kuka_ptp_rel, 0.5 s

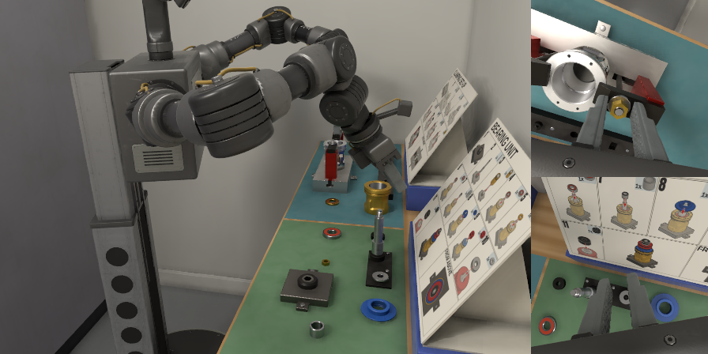R joints 117 65 -99 117 -75 -6 -45, 550 -399 244, 54 8 -84, 14 -99 0, 19. L joints 115 31 -120 93 -73 20 140, 565 281 157, 0 0 -100, 17 99 0, 27. Torso joints 740. Base. Camera 262 -1233 608, 3 93 -37, 100 -5 -4

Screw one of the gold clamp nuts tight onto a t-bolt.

L: PTP_REL {A1 -0.03, A2 -0.08, A3 0.03, A4 -0.13, A5 -0.08, A6 0.01, A7 0.12}
L: GRIP(0.0)
